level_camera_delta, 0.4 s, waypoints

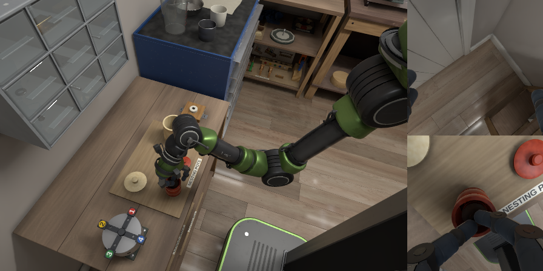R -58 735 341, 5 100 2, 75 -5 65, 10, tips 0 -6 145, 12 8 147, -12 34 149. L -294 717 -284, -36 92 -16, -49 -4 87, 126, tips 0 75 145, 12 -74 147, -12 -74 147. Camera 1572, 5 81 59, 100 -6 0

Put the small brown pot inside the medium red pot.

R500514500502500501490t500503499i500495498m500500500 L500500500500500500500
